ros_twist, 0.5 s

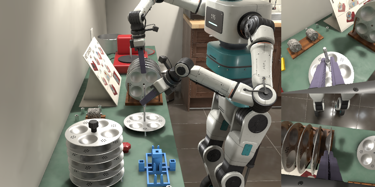R 463 -71 978, -12 3 -99, 20 98 1, 2. L 505 176 923, 50 -50 -71, -71 -70 0, 14. Base. Camera 752 1470 1495, -16 -91 -38, -98 18 -2

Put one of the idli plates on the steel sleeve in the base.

right_twist: {linear: {x: 0.000, y: 0.000, z: 0.054}, angular: {x: 0.00, y: 0.00, z: 0.00}}
right_gripper: {position: 0.000}
left_twist: {linear: {x: 0.000, y: 0.000, z: -0.125}, angular: {x: 0.00, y: 0.00, z: 0.00}}
left_gripper: {position: 0.000}
cmd_vel: {linear: {x: 0.000, y: 0.000}, angular: {z: 0.000}}
